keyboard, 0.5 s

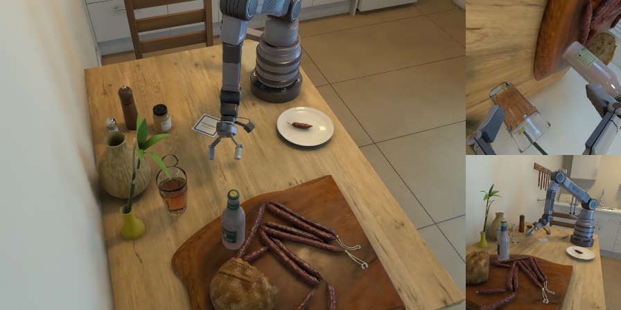R -27 915 791, -11 54 -83, 77 -48 -42, 92. Camera 1033, 0 75 66, 100 0 0

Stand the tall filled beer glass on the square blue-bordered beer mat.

> a56 f5 s5 i2 e3 j19
